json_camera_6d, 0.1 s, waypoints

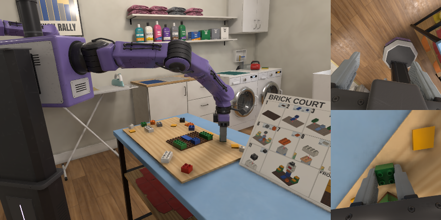R 278 130 1012, 6 96 27, -20 27 -94, 32. L -663 -260 1302, 6 96 27, 97 1 -25, 94. Camera 444, -6 -96 -27
{"right": {"position": [0.278, 0.130, 1.012], "rotation": [0.977, -0.004, -0.214, -0.205, 0.272, -0.940], "gripper": 0.032}, "left": {"position": [-0.663, -0.260, 1.302], "rotation": [0.244, -0.275, 0.930, 0.968, 0.007, -0.252], "gripper": 0.094}}

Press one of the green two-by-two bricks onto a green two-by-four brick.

{"right": {"position": [0.278, 0.130, 1.012], "rotation": [0.977, -0.005, -0.214, -0.204, 0.272, -0.940], "gripper": 0.006}, "left": {"position": [-0.662, -0.259, 1.302], "rotation": [0.241, -0.275, 0.931, 0.969, 0.005, -0.249], "gripper": 0.094}}
